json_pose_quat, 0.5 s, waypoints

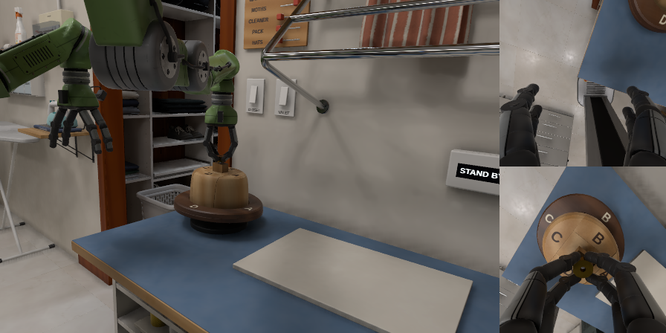R 613 -89 208, 0 0 -100, 39 -92 0, 5, tips 18 -10 146, 18 11 146, -18 11 146, -18 -10 146. L 350 170 250, 0 0 -100, 0 -100 0, 126, tips 18 74 147, 18 -74 147, -18 -74 147, -18 74 147. Base. Camera -302 -555 403, 90 37 -21, 39 -92 4
{"right": {"position": [0.613, -0.089, 0.208], "rotation": [0.000, 0.980, 0.199, -0.001], "gripper": 0.005, "thumb": [0.018, -0.010, 0.146], "index": [0.018, 0.011, 0.146], "middle": [-0.018, 0.011, 0.146], "ring": [-0.018, -0.010, 0.146]}, "left": {"position": [0.350, 0.170, 0.250], "rotation": [0.000, 1.000, 0.000, 0.001], "gripper": 0.126, "thumb": [0.018, 0.074, 0.147], "index": [0.018, -0.074, 0.147], "middle": [-0.018, -0.074, 0.147], "ring": [-0.018, 0.074, 0.147]}, "base": [0.000, 0.000, 0.000]}

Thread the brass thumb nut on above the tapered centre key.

{"right": {"position": [0.613, -0.088, 0.208], "rotation": [0.000, 0.935, -0.356, -0.001], "gripper": 0.000, "thumb": [0.018, -0.001, 0.142], "index": [0.019, -0.001, 0.141], "middle": [-0.017, -0.003, 0.140], "ring": [-0.017, 0.000, 0.142]}}
